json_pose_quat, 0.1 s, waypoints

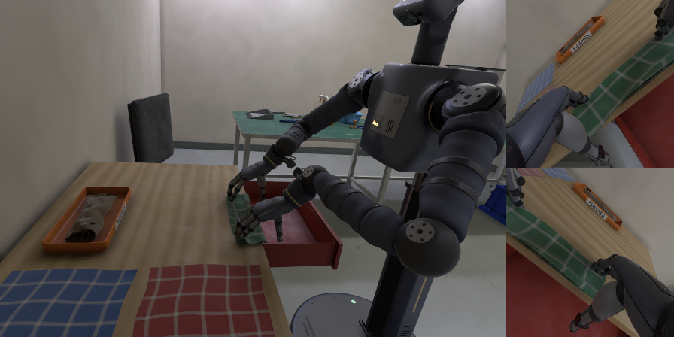R 467 -147 811, 9 1 -100, 99 10 9, 96, tips 15 -10 124, 21 104 125, 4 105 125, -13 105 122, -28 102 104. L 468 78 811, 9 -1 -100, -99 11 -9, 96, tips 15 10 124, 21 -101 126, 4 -105 125, -12 -105 122, -28 -103 103. Base. Camera 650 769 1279, -19 -91 -36, -98 17 9
{"right": {"position": [0.467, -0.147, 0.811], "rotation": [0.031, 0.670, 0.741, 0.035], "gripper": 0.096, "thumb": [0.015, -0.010, 0.124], "index": [0.021, 0.104, 0.125], "middle": [0.004, 0.105, 0.125], "ring": [-0.013, 0.105, 0.122], "little": [-0.028, 0.102, 0.104]}, "left": {"position": [0.468, 0.078, 0.811], "rotation": [0.030, -0.668, 0.743, -0.033], "gripper": 0.096, "thumb": [0.015, 0.010, 0.124], "index": [0.021, -0.101, 0.126], "middle": [0.004, -0.105, 0.125], "ring": [-0.012, -0.105, 0.122], "little": [-0.028, -0.103, 0.103]}, "base": [0.000, 0.000, 0.000]}

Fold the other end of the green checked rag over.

{"right": {"position": [0.459, -0.148, 0.809], "rotation": [0.047, 0.672, 0.737, 0.051], "thumb": [0.015, -0.010, 0.123], "index": [0.021, 0.105, 0.125], "middle": [0.005, 0.104, 0.125], "ring": [-0.013, 0.104, 0.122], "little": [-0.028, 0.103, 0.103]}, "left": {"position": [0.461, 0.078, 0.807], "rotation": [0.044, -0.664, 0.745, -0.050], "thumb": [0.015, 0.010, 0.123], "index": [0.021, -0.104, 0.125], "ring": [-0.012, -0.105, 0.121]}}
